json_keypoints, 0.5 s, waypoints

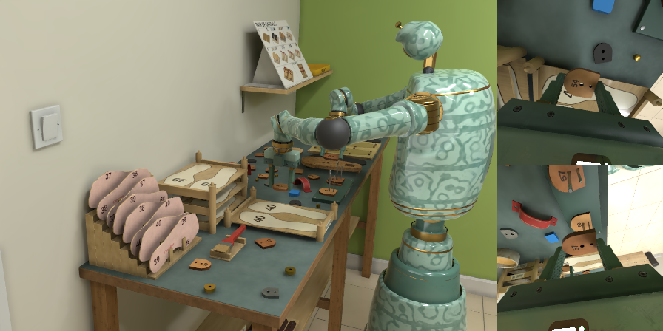R 361 60 146, 0 43 -91, -100 4 1, 58. L 479 276 81, 1 0 -100, -100 0 -1, 55. Base. Camera -14 1798 645, 36 -89 -30, -93 -38 2
{"right": {"points": [360.0, 8.5, 254.6, 399.4, 58.1, 145.5, 321.7, 61.0, 146.4]}, "left": {"points": [478.1, 276.6, 201.0, 441.3, 276.3, 80.8, 516.1, 276.4, 81.2]}, "base": [0.0, 0.0, 0.000]}

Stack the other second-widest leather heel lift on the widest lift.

{"right": {"points": [349.5, 59.2, 237.7, 388.0, 108.2, 129.7, 320.1, 108.1, 126.8]}, "left": {"points": [478.1, 276.2, 201.1, 446.4, 275.9, 80.9, 510.9, 276.0, 81.3]}}
